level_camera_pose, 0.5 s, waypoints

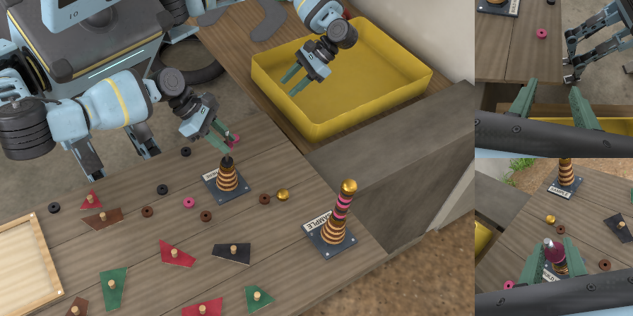R -14 849 729, 67 71 -21, -30 -1 -95, 28. L 163 918 1012, -66 71 -24, -36 -1 93, 48. Base. Camera 1033, 1 78 63, 100 -1 0
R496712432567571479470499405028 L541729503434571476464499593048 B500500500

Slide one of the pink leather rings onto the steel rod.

R496725432567571478470499405019 L541729503434571477465498594048 B500501500
